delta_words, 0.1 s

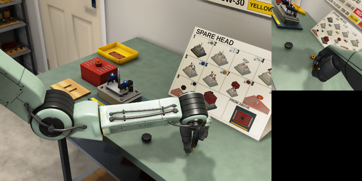R 168 725 831, 1 100 0, 36 -1 93, 16, tips 20 40 147, 31 75 149, 8 74 149, -14 49 73. Base. Camera 785, 0 53 85, 100 0 0

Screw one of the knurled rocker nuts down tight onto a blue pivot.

R left 26 up 27 away 35 ccw 3 tipleft 1 close 15t501520493i498488496m499491496r500501497 B500500500
